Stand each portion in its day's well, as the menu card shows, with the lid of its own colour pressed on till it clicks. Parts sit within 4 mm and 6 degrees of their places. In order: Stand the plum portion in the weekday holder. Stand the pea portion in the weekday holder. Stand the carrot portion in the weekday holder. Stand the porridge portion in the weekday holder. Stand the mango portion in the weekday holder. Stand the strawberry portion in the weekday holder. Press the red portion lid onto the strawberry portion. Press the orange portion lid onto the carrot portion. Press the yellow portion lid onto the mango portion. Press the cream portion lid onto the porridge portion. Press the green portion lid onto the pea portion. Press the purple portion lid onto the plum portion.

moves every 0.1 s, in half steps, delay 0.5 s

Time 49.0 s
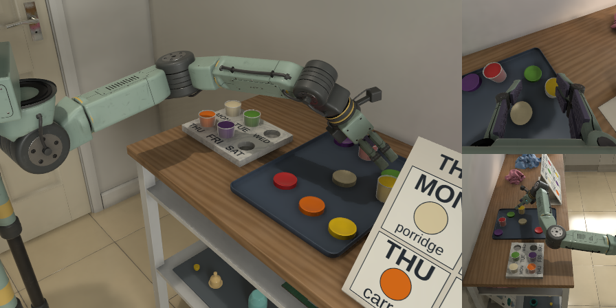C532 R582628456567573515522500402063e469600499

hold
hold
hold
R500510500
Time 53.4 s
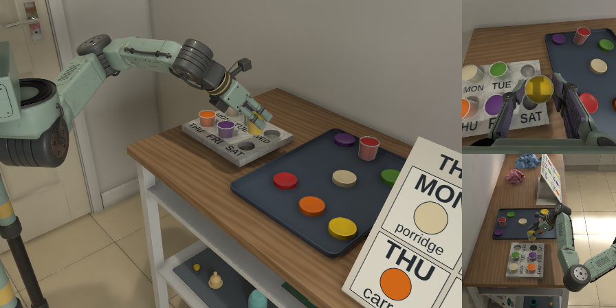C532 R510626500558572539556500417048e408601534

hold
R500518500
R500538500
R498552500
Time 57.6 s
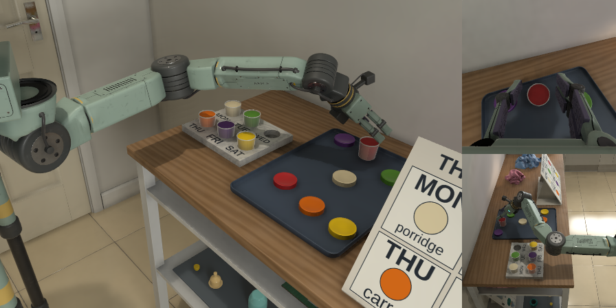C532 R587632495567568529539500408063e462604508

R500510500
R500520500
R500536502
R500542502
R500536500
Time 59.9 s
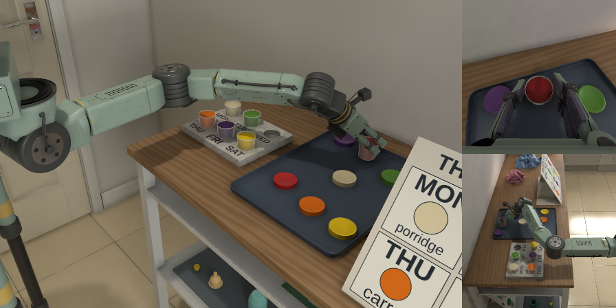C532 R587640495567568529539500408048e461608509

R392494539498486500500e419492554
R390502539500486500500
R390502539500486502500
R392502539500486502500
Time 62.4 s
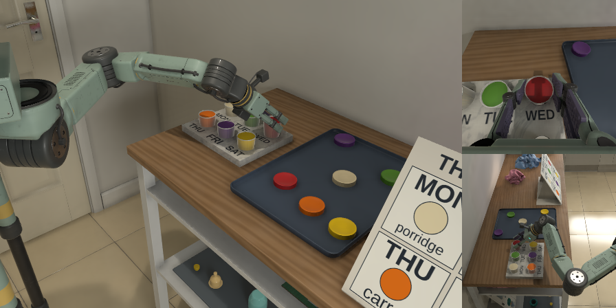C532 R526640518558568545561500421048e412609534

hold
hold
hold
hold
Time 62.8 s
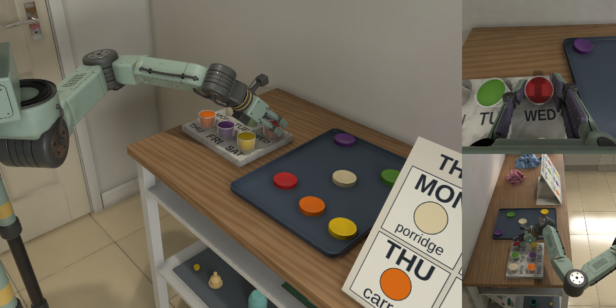C532 R526641518558568545561500421048e412610534

hold
hold
R500482500
R500464496
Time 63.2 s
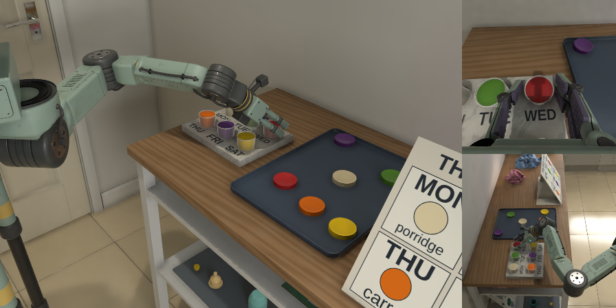C532 R526642518558568545561500421060e412610534

R501444476498504502500
R504438450497510506503
R508456420497516508500
R509480398495520509505
R510498388495522509500
R510500386495522509500e557484483
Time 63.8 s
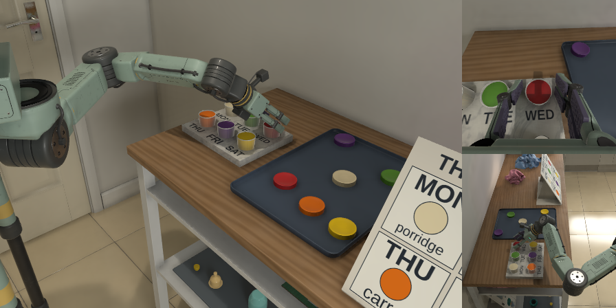C532 R526635516558568544560500420060e413607534

R508502388495522509500e555480481
R507506392495522509503e555486479
R507524396495520509500
R507542410495518507500
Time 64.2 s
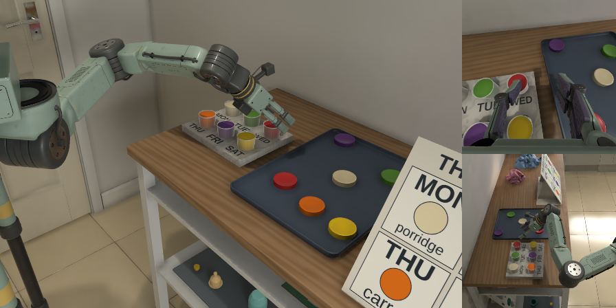C532 R527629497559573534549501413065e422602531

R505548444495512505500
R503540474
R501524494
hold
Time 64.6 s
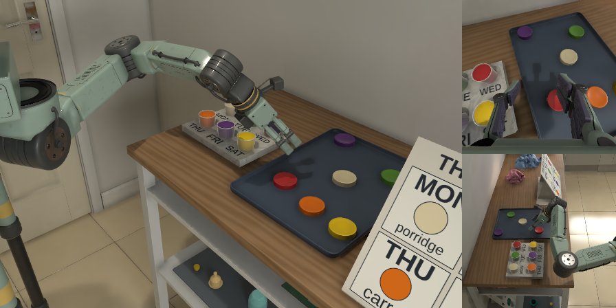C532 R529631474558578523535501406068e434599527

hold
hold
R500500500
hold
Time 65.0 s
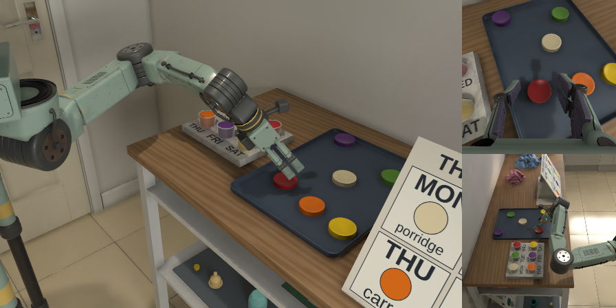C532 R529639466557580518530500405068e438603525

hold
R500516500
R500532500
R500540500
R500536500500500500475
R500522500
R500510500
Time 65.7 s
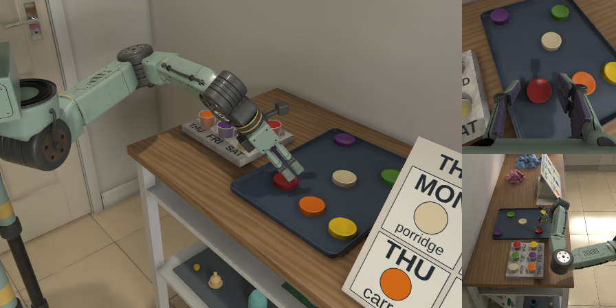C532 R529640466558580518530500405068e438604525

R500502500
hold
hold
hold
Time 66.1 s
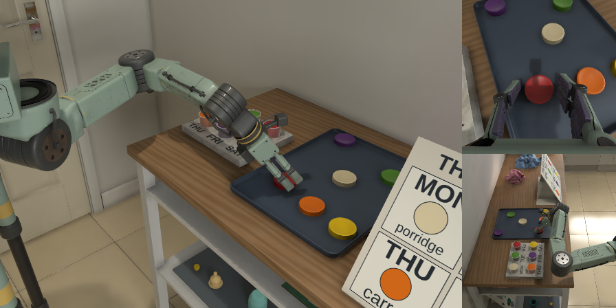C532 R529647466558580518530500405064e438608525

hold
R500482500
R500460502
R499430508
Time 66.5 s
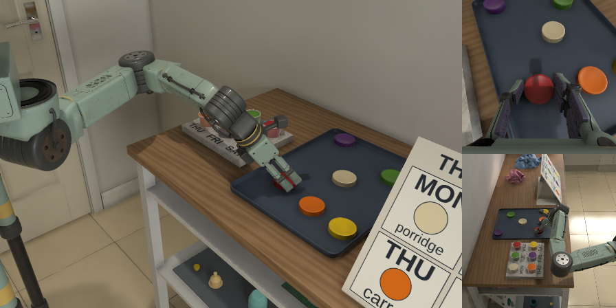C532 R529648466558580518530500405056e438608526

R498412520500496500500
R495420554500490500500e475458505
R493448586500482500500e458474515
R493476606500478500500e449492520
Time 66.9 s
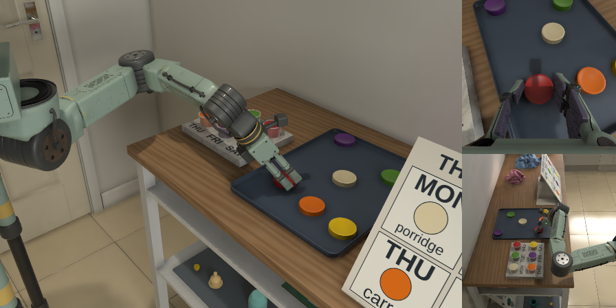C532 R529644467558580518530500405055e438606525

R492490614500478500500e447502520
R492500614502478500500e449504518
R490502616502476500500
R490506614502476500500
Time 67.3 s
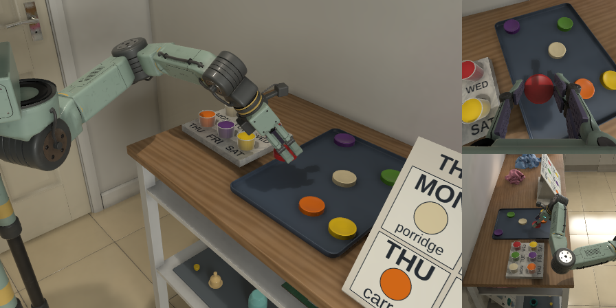C532 R529629476556580521536500407055e433599527

R491510608500478500500
R493518576500484500500
R496524546502490500500
R498518520
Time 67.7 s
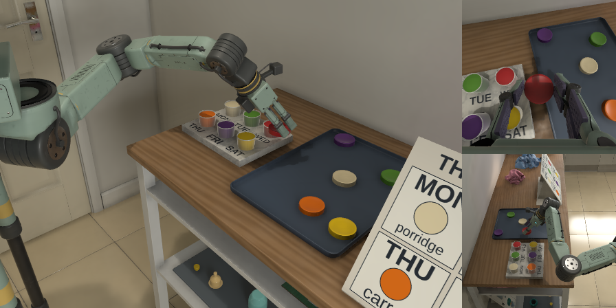C532 R527628500552580530551500414055e422600531

hold
hold
hold
hold
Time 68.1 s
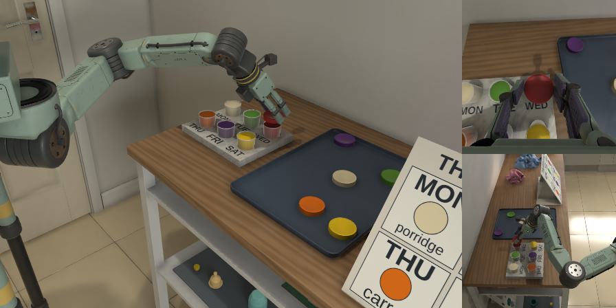C532 R526631517548580536561500420055e417603533

R500512500
R500524500
R500530500
R500524500
R500512500
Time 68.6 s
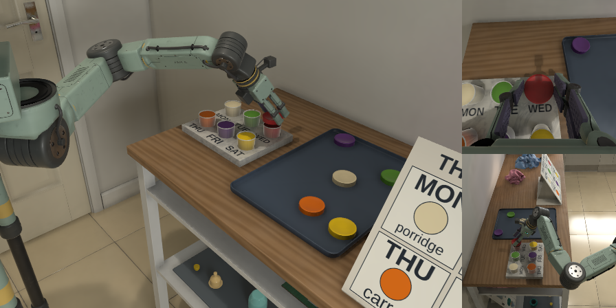C532 R526632518548580537561501421055e417603533

R500506500498500500500
hold
hold
R500512500e498494500
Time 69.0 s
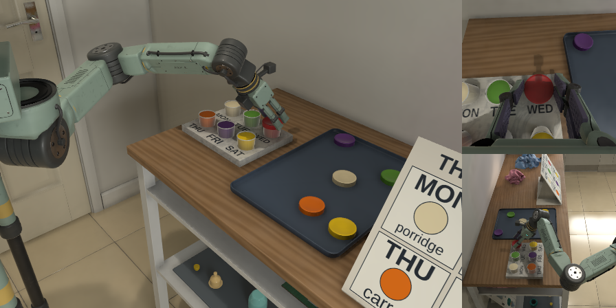C532 R526637518548580537561500421055e416606533

R500518500e498498500
R500524500e500506500
R502528500e502512500
R502522500e502508500
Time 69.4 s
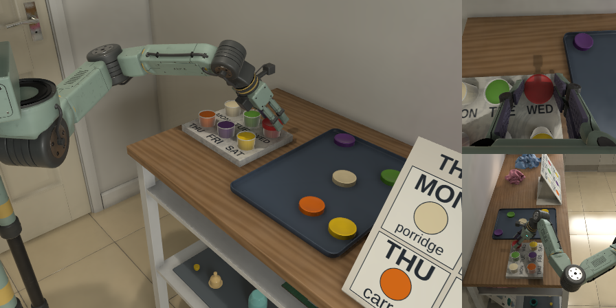C532 R526637518548580537561500421055e416606533

R502510500
R502502500
R500494500
hold
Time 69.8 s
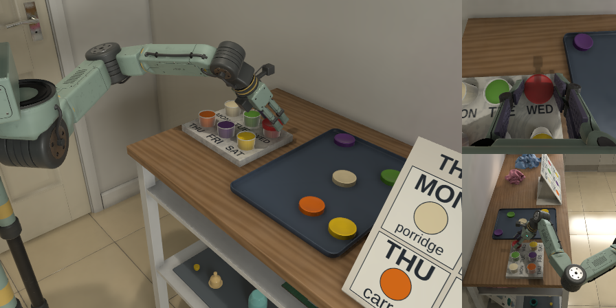C532 R526637517549579537561499421055e416605533

R500500500
R500506500
R500508500
hold
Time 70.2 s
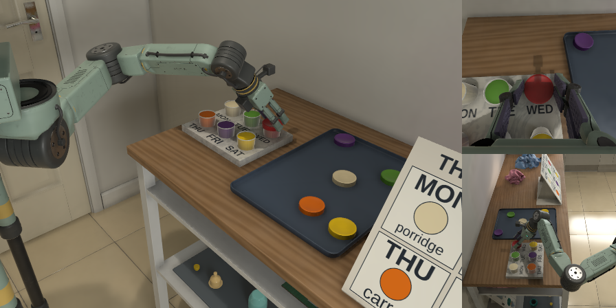C532 R526637517548580536561500421055e416605533

hold
R500502500500500502510
hold
hold
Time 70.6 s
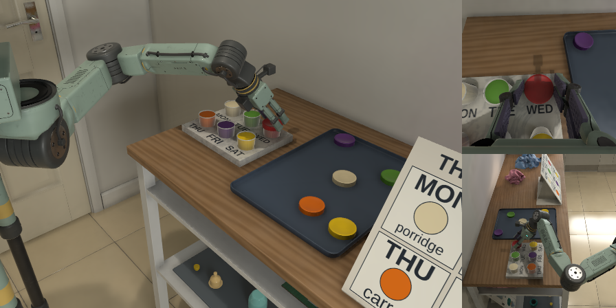C532 R526637517548580537561500421055e416605533

R500500500500500500500
hold
hold
hold
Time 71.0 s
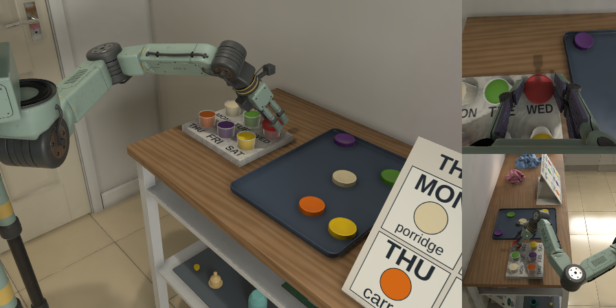C532 R526637517548580537561500421060e416605533

hold
R502484496
R504470486500502500500
R509462457500510500500
R517466428500516500500
R522478404500520500500
R525492396500520500500e550486484
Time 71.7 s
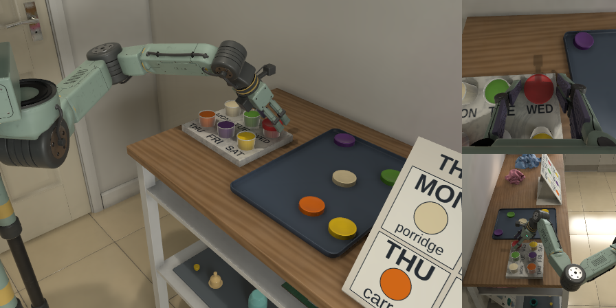C532 R526637517548580537561500421065e416605533

R525500394500522500500e551486482
R523500396500522500500
R523500392500522500500
R525500394500522500500
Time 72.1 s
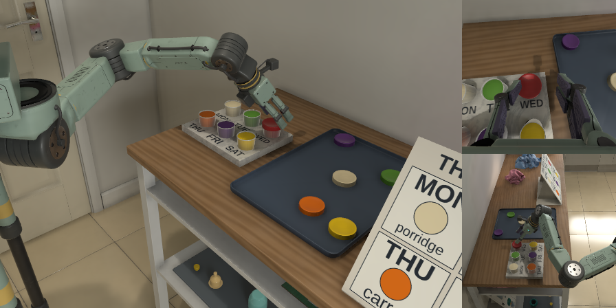C532 R528630507551580533555500416065e422601531

R525500394500522500500
R523500396498522498503
R523502394498522498500e557492465
R523508396500522500500
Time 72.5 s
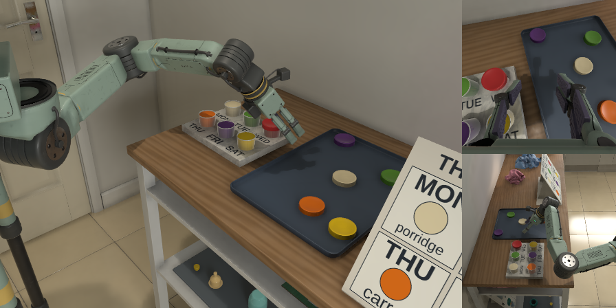C532 R533629485555580525541500409065e434599527

R522524404500520500500
R518542420500516500500
R510548449498510500500
R505538476
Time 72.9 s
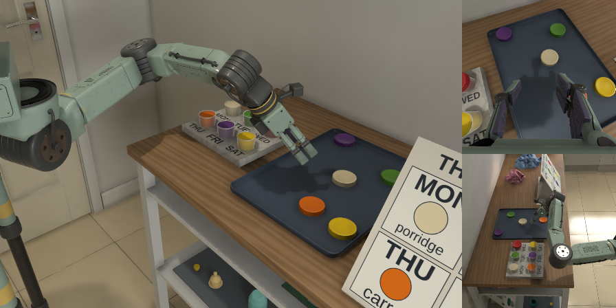C532 R537629463559579516527500404068e446598520

R501522494
R500508500500502500500
hold
hold
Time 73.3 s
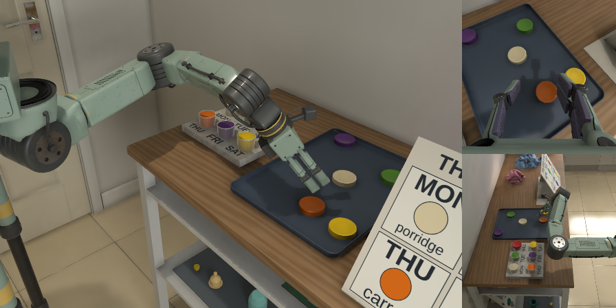C532 R541635444560580509514501401068e456601513

hold
R500516500
R498532500
R498540500
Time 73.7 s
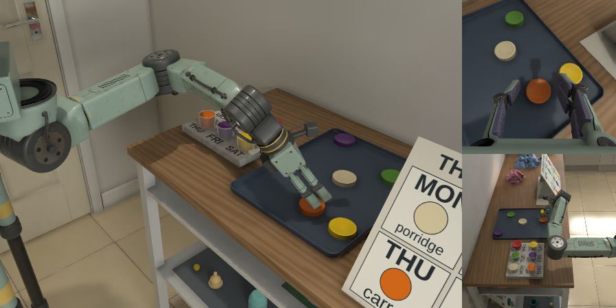C532 R542640443560580508513500401068e456603513

R500534502500500498475
R500522502
R500510500500500500500
hold
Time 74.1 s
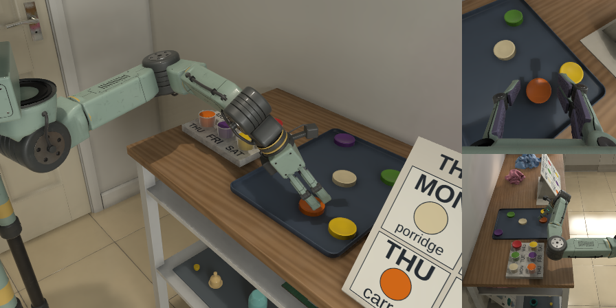C532 R541643443560580507512500401068e456604513

hold
hold
hold
hold
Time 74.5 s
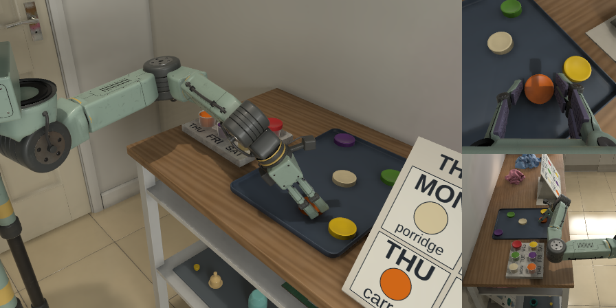C532 R541648443561579508513500401056e455607514

R500484500
R500464502
R495432505500498500500e494458501
R490412517500496500500
